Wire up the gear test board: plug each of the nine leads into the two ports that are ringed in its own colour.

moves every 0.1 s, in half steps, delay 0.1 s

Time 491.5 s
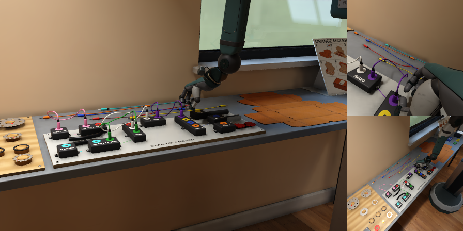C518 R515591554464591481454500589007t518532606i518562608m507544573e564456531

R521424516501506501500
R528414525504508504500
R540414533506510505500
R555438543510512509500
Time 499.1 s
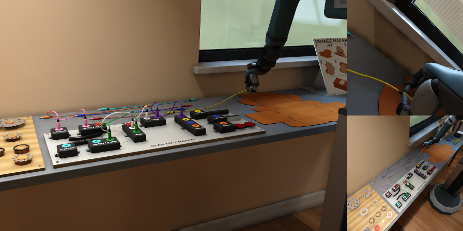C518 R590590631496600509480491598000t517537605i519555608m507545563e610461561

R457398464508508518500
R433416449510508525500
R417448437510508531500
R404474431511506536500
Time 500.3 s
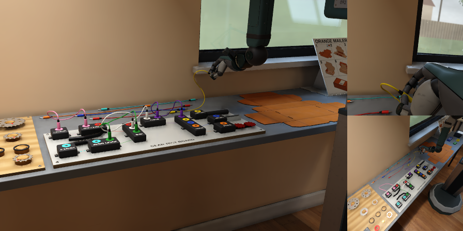C518 R534571591429567521503474596000t517537605i519555608m507545563e578458547

R427536449496492531500
R448550462497494521500
R467554477498496511500
R481546486498498506500
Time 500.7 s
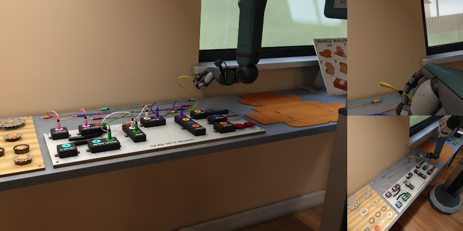C518 R522580583418555516503476597000t517537605i519555608m507545563e572472541

R491528492
R497510497500500500500
hold
Rt504517491i504483488
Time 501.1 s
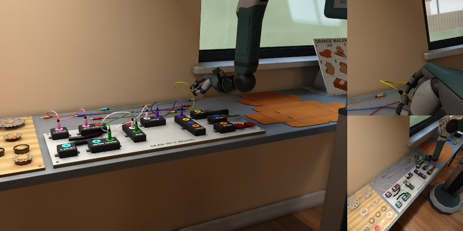C518 R521583582417554515502477597000t517537605i519555608m507545563e572476540

R501500499500500500500
hold
hold
hold
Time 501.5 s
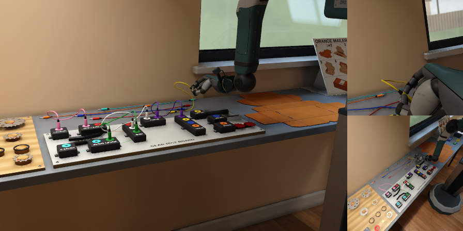C518 R521583582417554515502477597000t518537605i519555608m507545563e572476540

hold
hold
hold
hold
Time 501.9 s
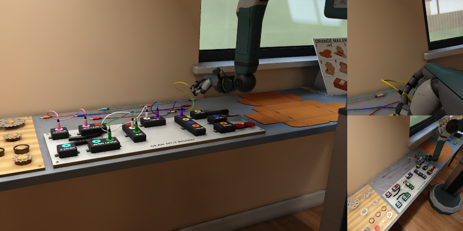C518 R521583582417554515502477597000t518537605i519555608m507545563e572476540

hold
hold
hold
hold
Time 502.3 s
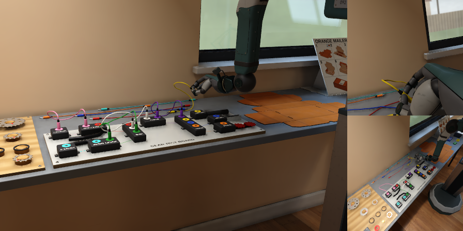C518 R521583582417554515502477597000t518537605i519555608m507545563e572476540

hold
hold
hold
hold
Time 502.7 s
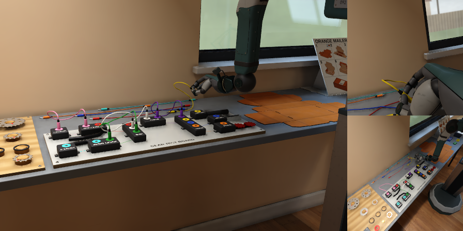C518 R521583582417554515502477597000t518537605i519555608m507545563e572476540

hold
hold
hold
hold
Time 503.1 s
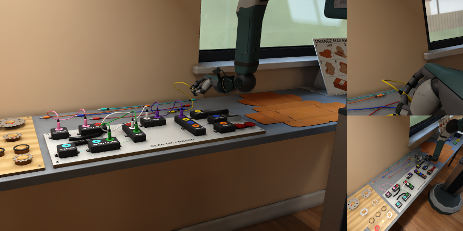C518 R521583582417554515502477597000t518537605i519555608m507545563e572476540

hold
hold
hold
hold
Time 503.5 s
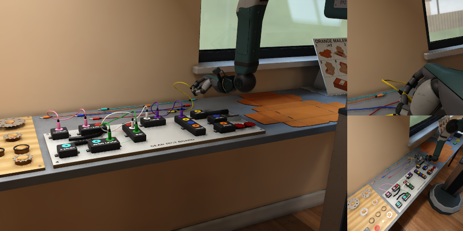C518 R521583582417554515502477597000t518537605i519555608m507545563e572476540

hold
hold
hold
hold
